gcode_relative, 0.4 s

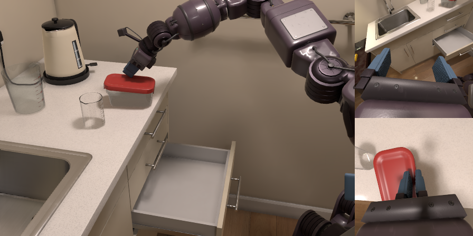R 550 -767 1016, 51 -38 -77, -58 -82 3, 11. L 549 89 1153, 44 -85 -29, -86 -31 -41, 94. Camera 1017 302 1536, -45 -72 -53, -85 53 0

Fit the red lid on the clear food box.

T1 G91 G1 X4.7 Y0.8 Z0.8 A-4.8 B7.8 C-0.7 S0.0
